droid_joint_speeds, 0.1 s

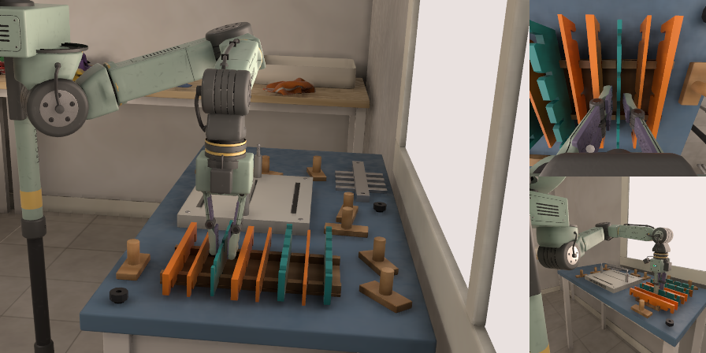R joints -31 106 87 120 -105 -85 1, 582 -209 50, 0 0 -100, -100 -1 0, 17. Torso joints 603. Base. Camera 728 -1208 468, -8 95 -29, 99 9 4

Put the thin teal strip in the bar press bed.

[0.00, 0.00, 0.00, 0.00, 0.00, 0.00, 0.00, 1.00, 0.000, 0.000, 0.000, 0.00]
